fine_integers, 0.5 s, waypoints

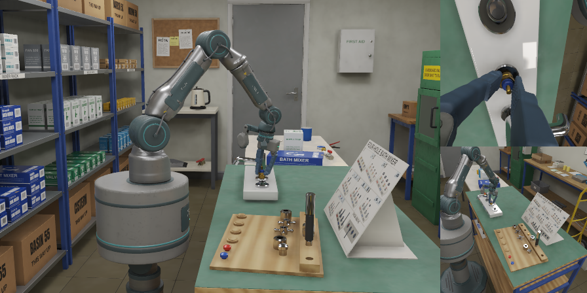R 438 280 80, -16 7 -98, -91 37 18, 23. Base. Camera 395 -1672 528, -6 98 -17, 100 6 0
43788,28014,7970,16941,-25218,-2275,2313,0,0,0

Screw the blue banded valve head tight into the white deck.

44764,28614,8019,1999,-31158,-2776,16,11,-3,-5
